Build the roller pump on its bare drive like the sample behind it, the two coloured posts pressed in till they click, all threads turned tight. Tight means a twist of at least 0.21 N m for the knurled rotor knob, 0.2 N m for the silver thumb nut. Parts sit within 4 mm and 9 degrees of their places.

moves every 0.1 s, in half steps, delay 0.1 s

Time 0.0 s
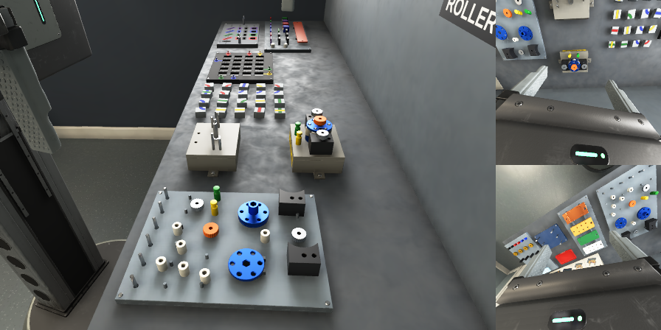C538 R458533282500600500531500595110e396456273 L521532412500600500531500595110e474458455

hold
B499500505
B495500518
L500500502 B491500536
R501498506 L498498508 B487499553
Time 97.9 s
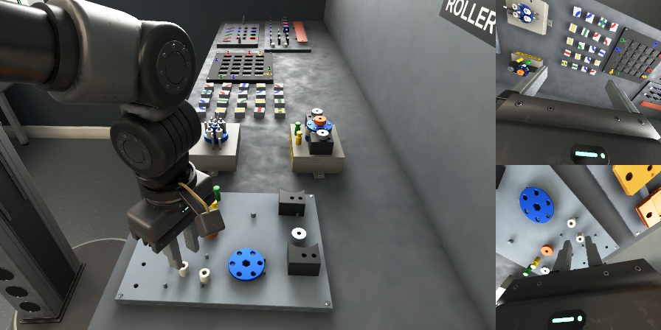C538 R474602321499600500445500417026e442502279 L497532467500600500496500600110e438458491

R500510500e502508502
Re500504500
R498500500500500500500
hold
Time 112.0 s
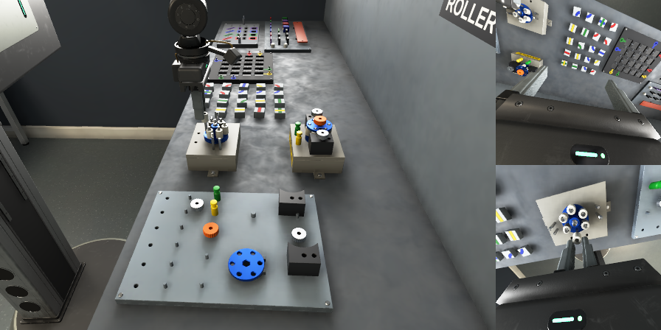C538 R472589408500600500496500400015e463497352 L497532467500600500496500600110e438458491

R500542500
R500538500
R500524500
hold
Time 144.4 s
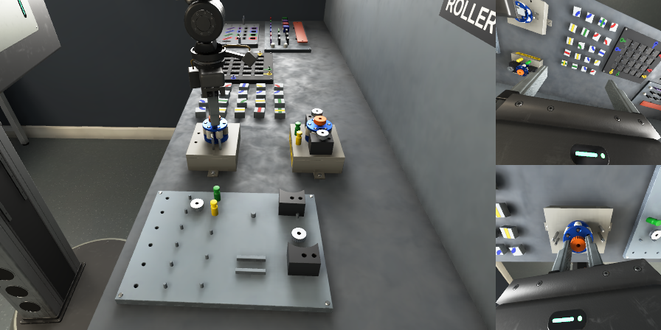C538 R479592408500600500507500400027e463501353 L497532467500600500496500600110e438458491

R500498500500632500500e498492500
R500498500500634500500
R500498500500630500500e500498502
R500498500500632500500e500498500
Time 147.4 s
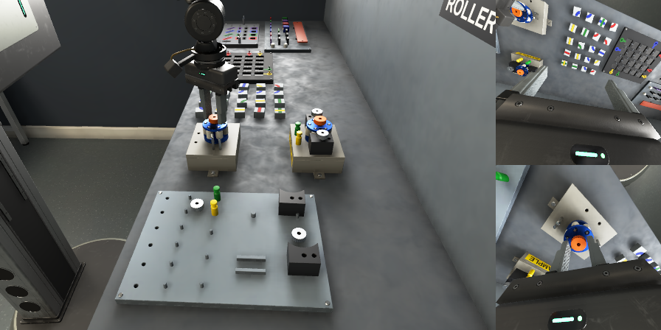C538 R480592408500600500420500560033e463498354 L497532467500600500496500600110e438458491

R500498500500370500500
R500498500500368500500
R498500500500366500500
R498500500500366500500e486468518
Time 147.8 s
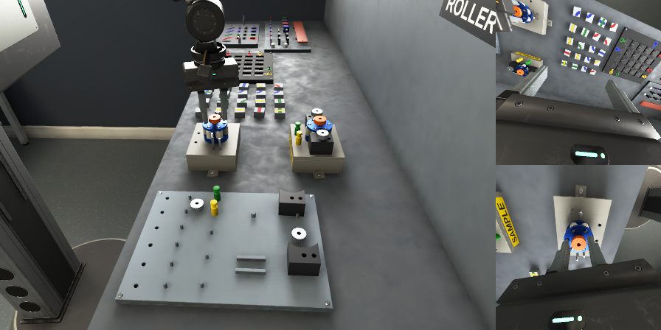C538 R479592408500600500406500466033e461492357 L497532467500600500496500600110e438458491

R500500500500370500500
R500498500500368500500e492482511
R500498500500370500500e500498500
R500500500500368500500e503504496
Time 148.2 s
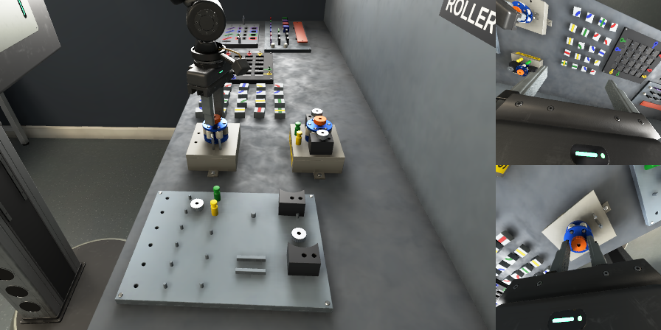C538 R479592408500600500457500410033e459487360 L497532467500600500496500600110e438458491

R500500498500370500500e500500500
R500500498500368500500e500500500
R500500500500368500500e498496500
R498500502500370500500e500500500
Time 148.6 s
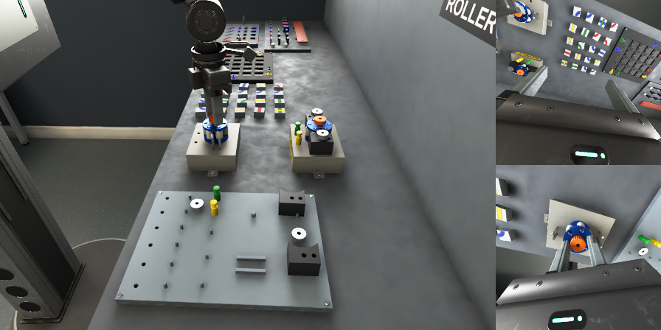C538 R480592408500600500554500416033e459487360 L497532467500600500496500600110e438458491

R498500500500368500500e500500498
R500500500500366500500e500498500
R500500500500368500500e500500500
R500498500500368500500e500502498
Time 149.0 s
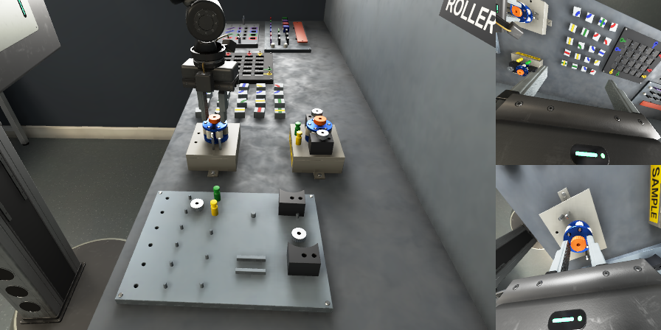C538 R479592408500600500599500488033e459487360 L497532467500600500496500600110e438458491

R500500500500368500500e500500498
R500500500500368500500e500500500
R500500500500394500500
R498500500500440500500
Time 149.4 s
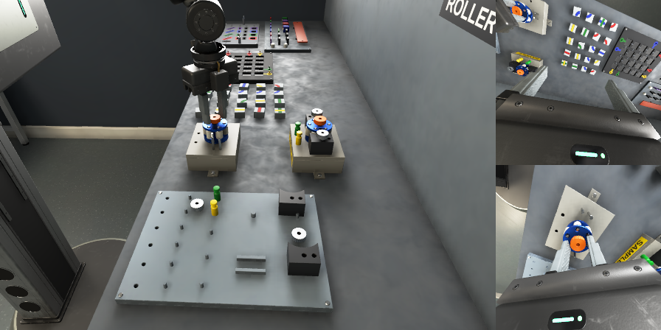C538 R480592408500600500572500569033e459487360 L497532467500600500496500600110e438458491

hold
hold
hold
hold
hold
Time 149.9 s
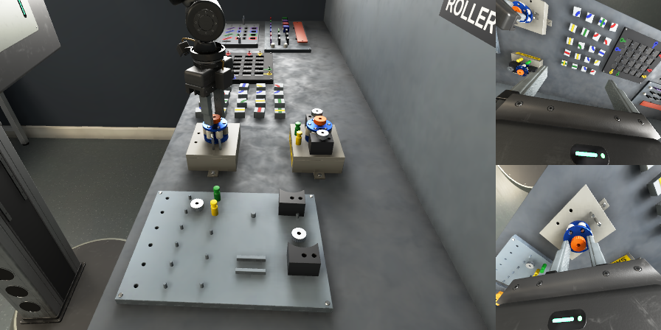C538 R479592408500600500551500586033e458486360 L497532467500600500496500600110e438458491

hold
hold
hold
R500500500500500500467
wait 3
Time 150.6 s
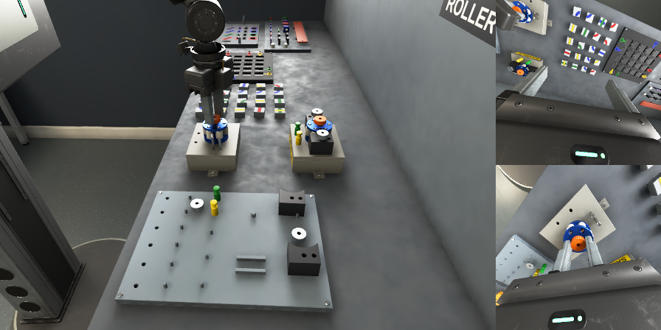C538 R479592408500600500551500586027e458486360 L497532467500600500496500600110e438458491

R500500500500526500500
R500500500500574500500
R500500500500614500500
R500500500500630500500
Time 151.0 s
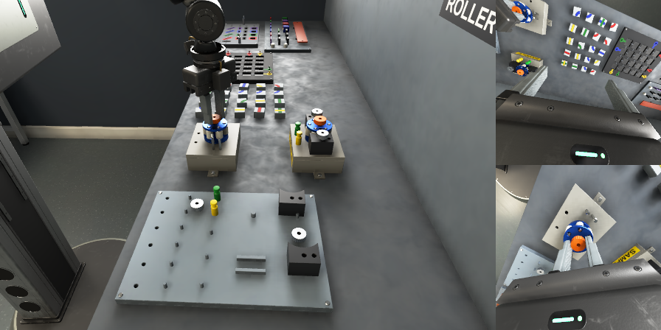C538 R479592408500600500575500566026e459487359 L497532467500600500496500600110e438458491

R500500500500630500500
R500500500502632500500
R500500500502632500500
R500500500500632500500
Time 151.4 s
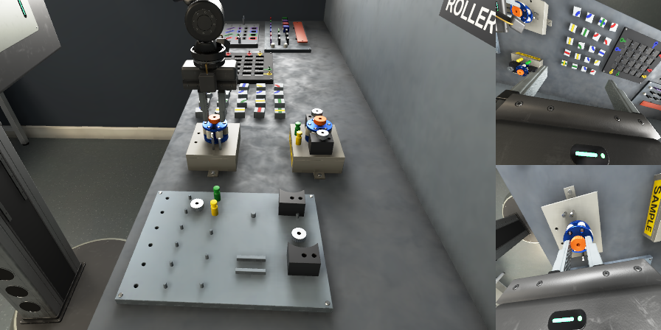C538 R479592408500600500599500484026e462494356 L497532467500600500496500600110e438458491

R500500500500632500500
R500500500500632500500e505520493
R500500500500632500500e502510498
R500500500500632500500e500502498
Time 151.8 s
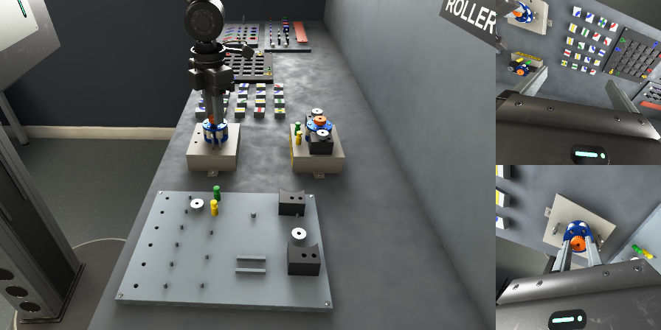C538 R479592408500600500550500413026e463500354 L497532467500600500496500600110e438458491

R500500500500632500500e500502498
R500500500500632500500e500498502
R500500500500632500500e500500498
R500500500500630500500e500500500
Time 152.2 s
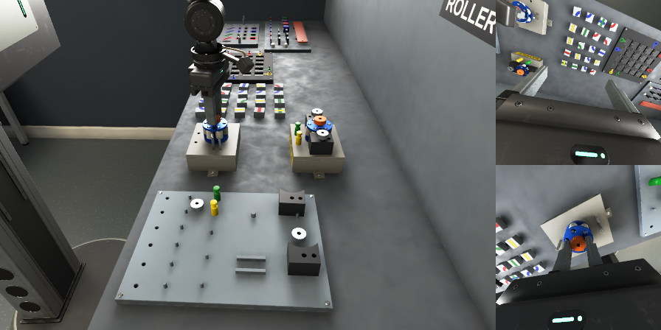C538 R479592408500600500464500407026e463500353 L497532467500600500496500600110e438458491

R500500500500632500500e500502498
R500500500500632500500e500498502
R500500500500632500500e500500502
R500500500500632500500e499498504
